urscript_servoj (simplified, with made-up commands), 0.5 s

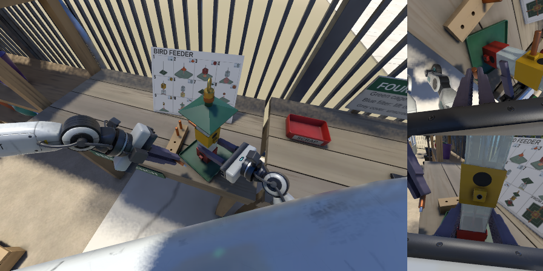R joints -28 2 -3 129 -128 39 -53, 424 -89 95, 80 55 -24, 57 -82 0, 52. L joints 97 47 -118 120 -82 31 89, 380 38 101, 3 -61 -79, 44 -70 56, 11. Torso joints 401. Base. Head -12 54. Camera 142 -16 541, 58 -12 -81, -21 -98 0
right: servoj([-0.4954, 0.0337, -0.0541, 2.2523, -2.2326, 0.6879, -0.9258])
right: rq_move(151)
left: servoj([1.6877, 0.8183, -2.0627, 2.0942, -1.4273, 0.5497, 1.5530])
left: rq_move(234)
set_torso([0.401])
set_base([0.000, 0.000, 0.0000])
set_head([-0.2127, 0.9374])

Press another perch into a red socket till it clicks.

right: servoj([-0.4968, 0.0334, -0.0542, 2.2562, -2.2364, 0.6889, -0.9253])
right: rq_move(165)
left: servoj([1.4351, 0.9577, -1.9332, 2.0626, -1.0850, 0.4575, 1.3158])
left: rq_move(255)
set_base([0.000, 0.000, 0.0003])
